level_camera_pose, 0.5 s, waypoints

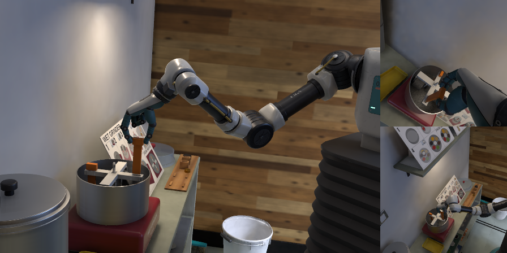R -120 367 1141, -1 100 -1, -100 -1 6, 28, tips 15 26 124, 23 69 125, 7 68 125, -10 43 56, -22 42 50. Base. Camera 692, 2 27 96, 100 -8 0
R470592535499600499400499506028t500500500i500500500m500500500r500500500l500500500 B500500500

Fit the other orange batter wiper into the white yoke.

R470593535499600499400499506013t501510498i500496499m500495498l500500501
